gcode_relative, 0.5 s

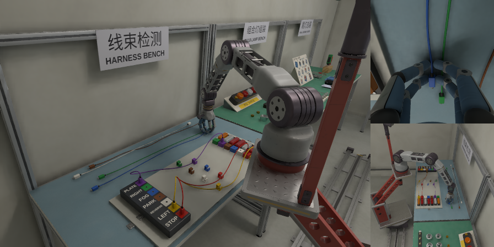R 600 -524 814, -2 -3 -100, 93 -36 -1, 5, tips 19 -11 145, 18 10 145, -18 14 146, -18 -15 146. Base. Camera 236 792 1527, 33 -84 -44, -93 -38 3

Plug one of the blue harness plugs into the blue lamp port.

G91 G1 X-0.1 Y0.2 Z-2.6 A0.0 B0.0 C0.0 S0.0
M100 (thumb) -0.1 42.5 -28.0
M100 (index) 0.0 -55.2 -43.8
M100 (middle) 0.0 -54.6 -44.0
M100 (ring) 0.0 54.3 -44.4
